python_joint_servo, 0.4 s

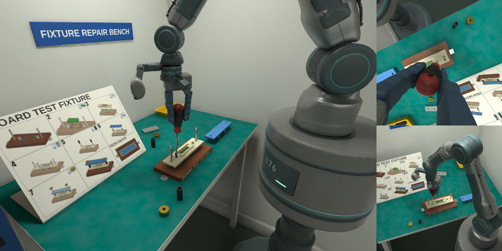R joints 28 25 120 0 35 63, 430 -216 201, 0 1 -100, 100 -3 0, 30. Torso joints 257. Base. Camera 589 408 483, -29 -85 -43, -95 32 0
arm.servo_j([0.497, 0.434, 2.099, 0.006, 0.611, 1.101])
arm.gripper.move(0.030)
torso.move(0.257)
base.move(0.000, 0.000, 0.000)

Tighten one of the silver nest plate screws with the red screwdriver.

arm.servo_j([0.498, 0.412, 2.098, 0.006, 0.634, 1.076])
arm.gripper.move(0.021)
